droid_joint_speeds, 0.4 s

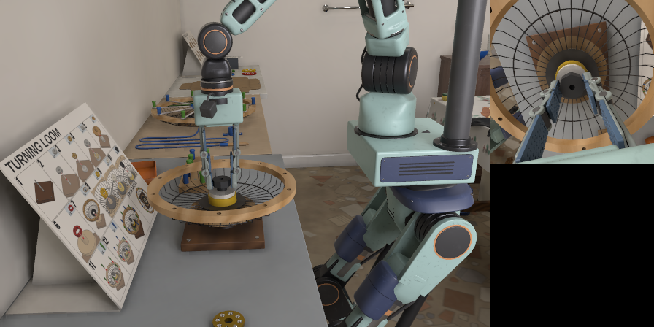R joints -57 27 -40 114 23 47 89, 428 176 126, 1 0 -100, 100 9 0, 38. Torso joints 333. Base. Camera 384 1102 487, -1 -94 -34, -100 2 -3

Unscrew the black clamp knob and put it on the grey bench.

[0.41, -0.12, 0.51, 0.01, -0.32, -0.07, -1.82, 0.80, 0.000, 0.000, 0.000, 0.000]
